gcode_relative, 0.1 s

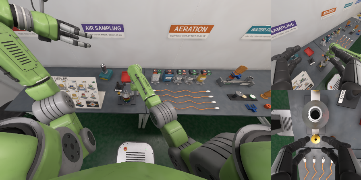R 529 19 136, 0 0 -100, 100 6 0, 31, tips 18 -23 146, 18 24 146, -18 24 147, -18 -23 147. L 517 250 595, 62 -54 -57, -66 -75 0, 85, tips 18 50 147, 18 -50 147, -18 -50 147, -18 50 147. Base. Camera 106 4 785, 57 2 -82, 3 -100 0

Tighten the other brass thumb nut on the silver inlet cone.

T1 G91 G1 X3.5 Y1.4 Z0.0 A0.0 B0.1 C11.6 S30.0
T1 M100 (thumb) 0.0 2.1 0.0
T1 M100 (index) 0.0 -1.0 0.0
T1 M100 (middle) 0.0 -1.5 0.0
T1 M100 (ring) 0.0 1.7 0.0
T2 G91 G1 X0.0 Y0.0 Z0.0 A0.0 B0.0 C0.0 S84.9
